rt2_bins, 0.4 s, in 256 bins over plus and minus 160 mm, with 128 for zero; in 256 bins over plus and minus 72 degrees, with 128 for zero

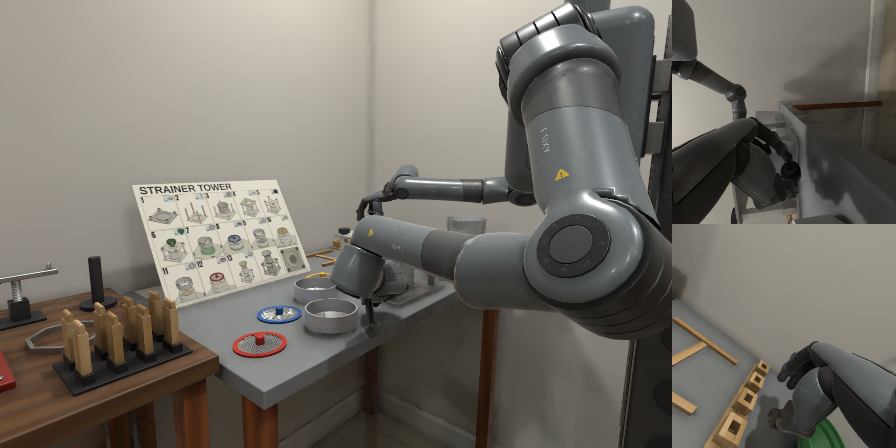R 698 -375 106, 24 -4 -97, 96 -12 24, 38, tips 16 20 123, 26 74 125, 6 74 125, -13 40 66. L 371 106 38, 67 -47 -58, 45 87 -18, 14, tips 17 -26 123, 25 -67 125, 6 -45 67, -13 -41 59. Base. Camera -35 775 312, 60 -79 -15, -80 -61 0

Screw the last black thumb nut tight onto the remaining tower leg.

0 128 128 128 128 128 128 156 128 128 128 128 128 128 128 128 128 128 128 128 128 128 121 128 128 128 255 128 128 128 128 128 128 128 128 128 128 128 128 128 128 128
